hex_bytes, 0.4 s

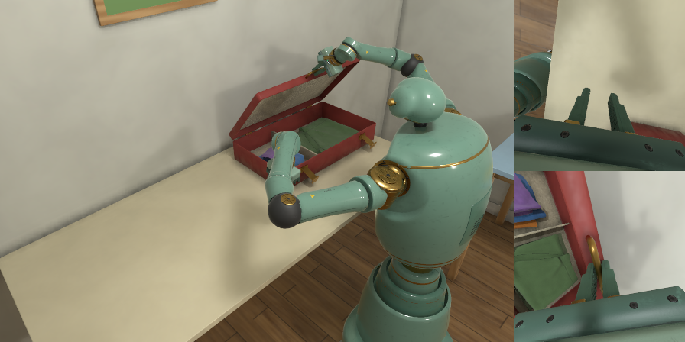R 230 616 1610, -50 62 60, -41 -78 47, 10. L 50 846 1071, -8 99 7, -72 -10 69, 30. Base. Camera 1037, -2 57 82, 100 4 0

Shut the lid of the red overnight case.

A078B48D17FD8567CCEEB800800800800800800B966F972179C
